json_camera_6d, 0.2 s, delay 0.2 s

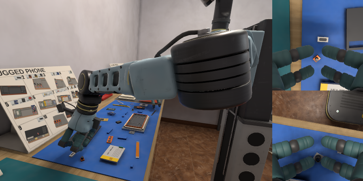R 141 119 1015, 20 96 19, -5 20 -98, 9, tips 19 -12 109, 19 13 109, -19 13 109, -19 -13 109. L -188 181 473, -31 92 25, 18 -20 96, 10, tips 19 13 109, 19 -13 109, -19 -13 109, -19 13 109. Base. Camera 326, 6 -98 -21
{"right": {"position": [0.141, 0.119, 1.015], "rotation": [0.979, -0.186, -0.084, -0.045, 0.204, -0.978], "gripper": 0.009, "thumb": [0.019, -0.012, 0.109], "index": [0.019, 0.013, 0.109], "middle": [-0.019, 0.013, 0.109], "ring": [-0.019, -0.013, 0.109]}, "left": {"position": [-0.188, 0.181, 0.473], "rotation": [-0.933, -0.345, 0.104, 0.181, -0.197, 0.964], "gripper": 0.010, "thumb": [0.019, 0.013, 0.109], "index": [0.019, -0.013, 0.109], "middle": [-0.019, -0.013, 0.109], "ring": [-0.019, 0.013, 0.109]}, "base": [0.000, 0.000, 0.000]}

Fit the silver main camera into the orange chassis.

{"right": {"position": [0.141, 0.119, 1.015], "rotation": [0.979, -0.186, -0.084, -0.045, 0.203, -0.978], "gripper": 0.000, "thumb": [0.019, -0.005, 0.109], "index": [0.019, 0.005, 0.109], "middle": [-0.019, 0.007, 0.109], "ring": [-0.019, -0.007, 0.109]}, "left": {"position": [-0.188, 0.181, 0.473], "rotation": [-0.933, -0.345, 0.104, 0.181, -0.198, 0.963], "gripper": 0.010, "thumb": [0.019, 0.013, 0.109], "index": [0.019, -0.013, 0.109], "middle": [-0.019, -0.013, 0.109], "ring": [-0.019, 0.014, 0.109]}, "base": [0.000, 0.000, 0.000]}
